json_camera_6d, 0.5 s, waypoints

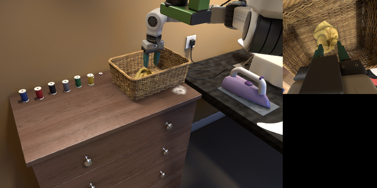R 46 -153 1109, -8 77 63, 88 -25 41, 47. Camera 608, 2 -83 -56
{"arm": {"position": [0.046, -0.153, 1.109], "rotation": [-0.477, -0.587, 0.654, 0.876, -0.253, 0.412], "gripper": 0.047}}

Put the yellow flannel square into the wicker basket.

{"arm": {"position": [0.066, -0.224, 1.018], "rotation": [-0.477, -0.585, 0.656, 0.876, -0.252, 0.412], "gripper": 0.047}}
